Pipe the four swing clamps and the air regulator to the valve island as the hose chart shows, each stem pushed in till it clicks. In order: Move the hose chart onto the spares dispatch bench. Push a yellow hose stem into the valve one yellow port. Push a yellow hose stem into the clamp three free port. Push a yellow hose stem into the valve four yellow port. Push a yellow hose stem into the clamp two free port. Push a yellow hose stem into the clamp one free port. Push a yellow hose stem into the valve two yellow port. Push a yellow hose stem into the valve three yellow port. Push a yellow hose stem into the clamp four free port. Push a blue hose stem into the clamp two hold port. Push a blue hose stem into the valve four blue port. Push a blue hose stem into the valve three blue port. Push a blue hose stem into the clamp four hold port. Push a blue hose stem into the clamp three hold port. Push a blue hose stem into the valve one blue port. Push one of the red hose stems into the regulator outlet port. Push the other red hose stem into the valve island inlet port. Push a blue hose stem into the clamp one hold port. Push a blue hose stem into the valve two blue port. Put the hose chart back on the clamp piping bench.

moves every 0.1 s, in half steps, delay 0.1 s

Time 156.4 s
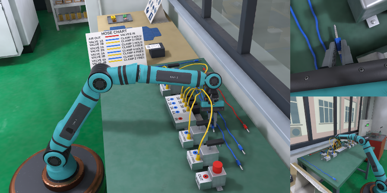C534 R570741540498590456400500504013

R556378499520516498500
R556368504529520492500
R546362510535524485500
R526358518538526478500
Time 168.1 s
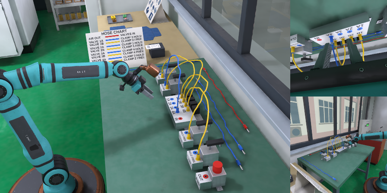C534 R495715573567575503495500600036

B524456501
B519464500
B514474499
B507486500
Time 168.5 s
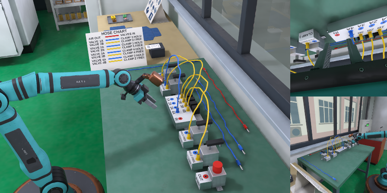C534 R498715553567575503495500600036

hold
hold
hold
hold
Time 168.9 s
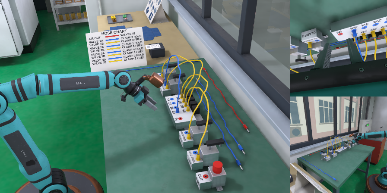C534 R499715552567575503495500600036

hold
hold
R508488501500502502500
R521476503503504506500
R546456507506508511500
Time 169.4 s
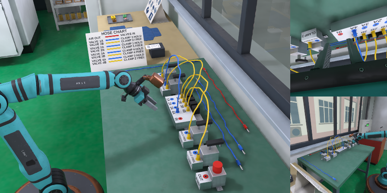C534 R499715552566575503495500600036

R566436509509512517500
R590416517512516522500
R606404523515520526500
R616398530518522527500
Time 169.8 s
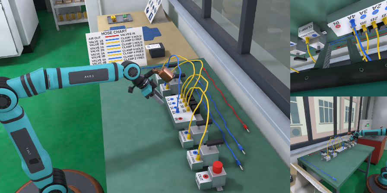C534 R509705553560580503501496600036

R622400534518522527500
R626404543521520526500
R628412550523522525500
R630424559526522524500
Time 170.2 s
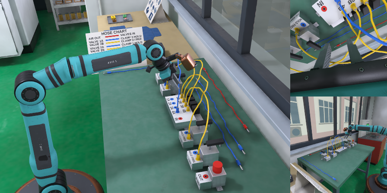C534 R530689559546588505515487598036

R629438567526522523500
R630458576528522524500
R627476583531522524500
R621502590534524524500
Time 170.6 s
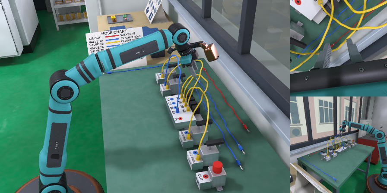C534 R552678570534593513530476592036

R617522595536524525500
R607548600536524527500
R599568603537524525500
R582586604537524527500
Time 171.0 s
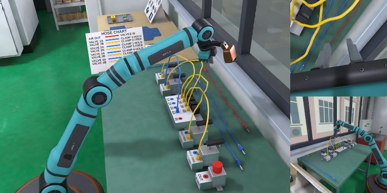C534 R572680585523593528547464581036

R567596604535524527500
R547604606533524528500
R529610610526526530500
R498608610520530533500
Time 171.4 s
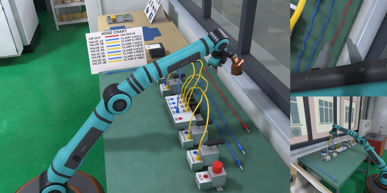C534 R585697603513589543564459565036

R470602608512532536500
R440592600504532540500
R417582594498532543500
R404574582491530544500
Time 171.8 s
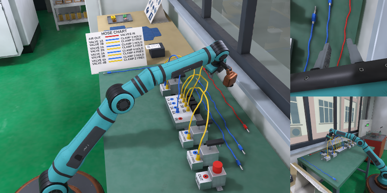C534 R583715622504587550582469548036

R397568570489528541500
R409564551487522535500
R426560536490516524500
R453550520494508515500
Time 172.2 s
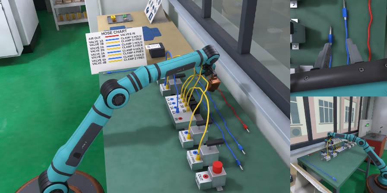C534 R567728635491589545594492534036

R473538509496504507500
R487522503498502504500
hold
hold
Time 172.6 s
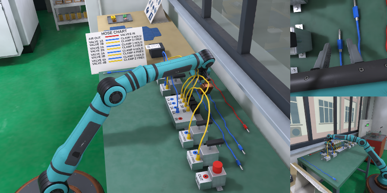C534 R561735637487589543595500530036

hold
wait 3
R497494496
hold
hold
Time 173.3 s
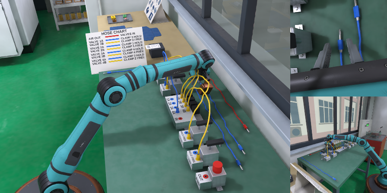C534 R561736637486589543595500530036

hold
hold
R498504499500502500488
R499510497500506500500
R499524497500512500500
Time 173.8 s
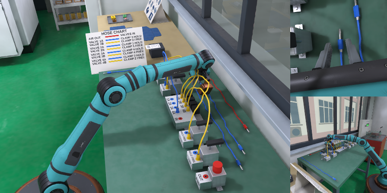C534 R561736637486589543596500530024

R500534496500514500500
R497542497500512500500
R499544497500510500500
R499536497
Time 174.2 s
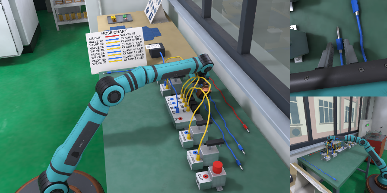C534 R561742637489589544597500523024

R498524499
R498512499
hold
hold
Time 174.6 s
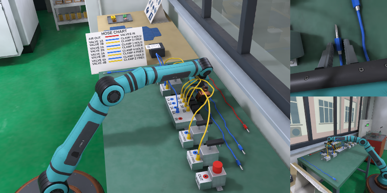C534 R561747637490589544598500521024

R496496499501500498476
hold
hold
R498496499500500500500
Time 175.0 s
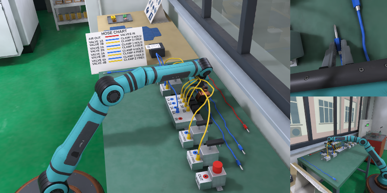C534 R561747637491589545598500521013

hold
hold
hold
hold
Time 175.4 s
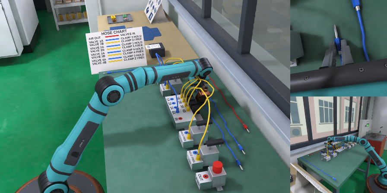C534 R561747637491589544598500521013

hold
R499484497
R504468495
R519442488501496496500
R537422480503492491500
R563408462506486483500
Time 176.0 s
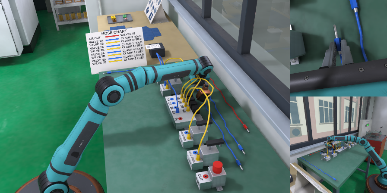C534 R562743636491589545598500521013

R582402444507480477500
R593400426506476470500
R594404413505472465500
R582400402502472461500
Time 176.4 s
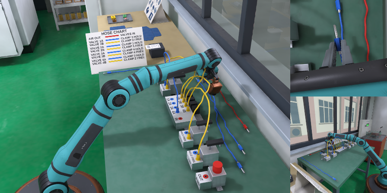C534 R575728628496588547594488531013

R566396395496472461500
R543386393489474461500
R524380391484478463500
R498376393476480465500
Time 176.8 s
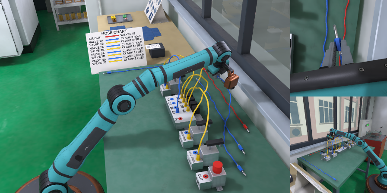C534 R588711612508589546583468547013

R479374393472482468500
R458378398466484469500
R444382400464486468500
R425390402459486467500
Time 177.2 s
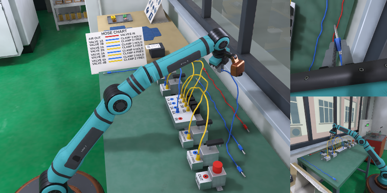C534 R586691594521592534570462561013

R410402406459486468500
R397424413457486469500
R389442419458486471500
R381466429457484471500
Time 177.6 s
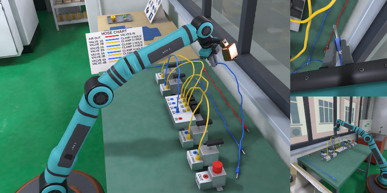C534 R573674578536592515557466575013

R374486438459482472500
R365510448458480472500
R361530456460480472500
R359552469461478471500
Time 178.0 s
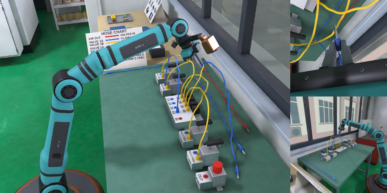C534 R553671567551586497544477587013

R365568481463476469500
R379586498466472467500
R393600516470470464500
R421614534476468463500
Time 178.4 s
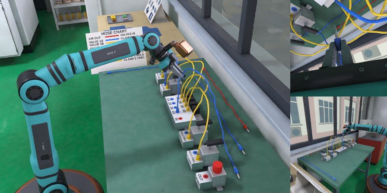C534 R531681563567573487528491595013

R446622549482468464500
R479626556489470466500
R504624557494474470500
R521614550498478477500
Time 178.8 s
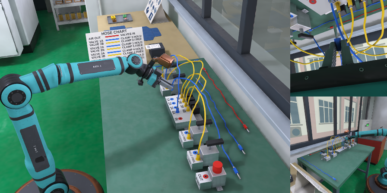C534 R521701570583556492510499599013

R526600540499482485500
R522576524500488492500
R514554513501494496500
R507530504
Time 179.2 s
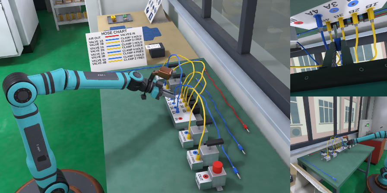C534 R525721578589546501499500600013

hold
hold
hold
R498496499
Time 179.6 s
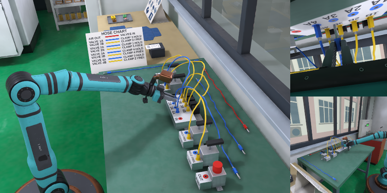C534 R526724578589546502498500600013

hold
hold
R498502499499500498500
R498508499
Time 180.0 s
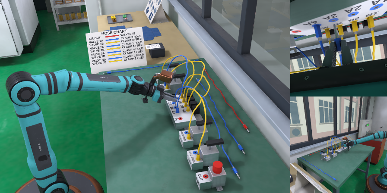C534 R526724578589546502498500600013

R498516499
R498520499
R498516499
hold
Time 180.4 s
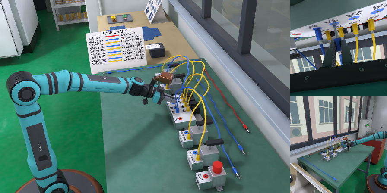C534 R526726578589545502498500600013

hold
R498498499
hold
hold
R498512499
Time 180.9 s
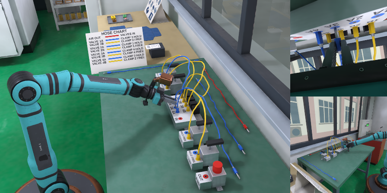C534 R526728578589545502498500600013

R498526499
R499538498
R499544498
R499546498
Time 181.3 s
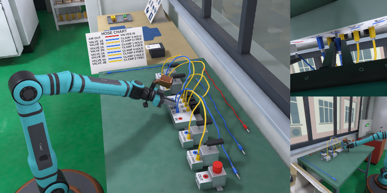C534 R526731578590544502498500600013

R499554498
R501546498
R499534498
R499522498498500509500
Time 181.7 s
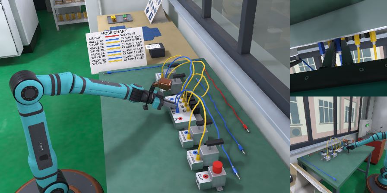C534 R526734578591541502498500600013

R499508498
R499498498
R499492498
hold
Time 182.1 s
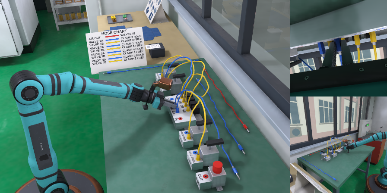C534 R526734578590544502498500600013

hold
hold
hold
R498496499
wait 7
R498496499500500500510
hold
hold
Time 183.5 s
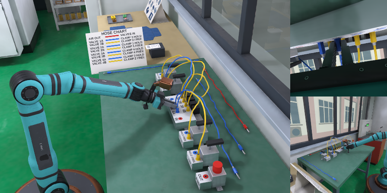C534 R526734578589545502498500600023

hold
R496496499
R485488498
R472478495
R451462486497500503500
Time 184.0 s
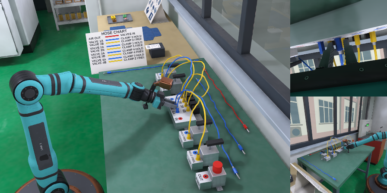C534 R525733578589545502498500600023

R435450471493500506500
R429440450489502513500
R434434430484504519500
R452434409479504524500
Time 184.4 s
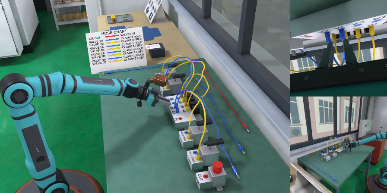C534 R516726574588548500498503600023

R468436395478502526500
R484438384477500531500
R495442377475498533500
R506444373476496537500
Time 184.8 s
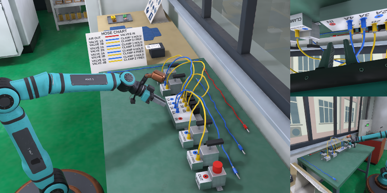C534 R510716557580560492498515599023

R514446372478492538503
R521450369479488539500
R527452368478482540500
R535454365478478541500
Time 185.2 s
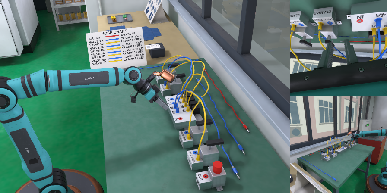C534 R512707536566574486490527596026

R541456366480474541500
R546460367481472540500
R553462366482468540504
R559466368481464539500
